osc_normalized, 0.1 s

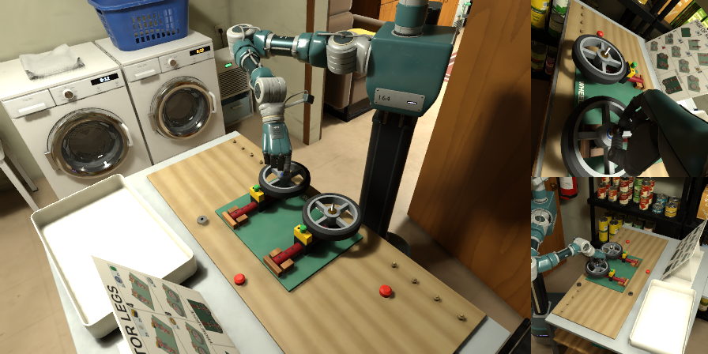R 386 -216 103, 0 0 -100, 82 57 0, 6, tips 18 31 107, 18 60 108, 7 45 62, -10 43 56, -22 42 51. Base. Camera 1060 118 703, -67 -39 -64, -47 88 -5

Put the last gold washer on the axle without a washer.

[0.002, 0.001, -0.014, 0.000, 0.000, 0.000, 1.00, 0.000, 0.000, 0.000, 0.000, 0.000, 0.000, 0.000, 0.000, 0.000, 0.000, 0.000, 0.000, 0.000, 0.000, 0.000, 0.000, 0.000, 0.000]
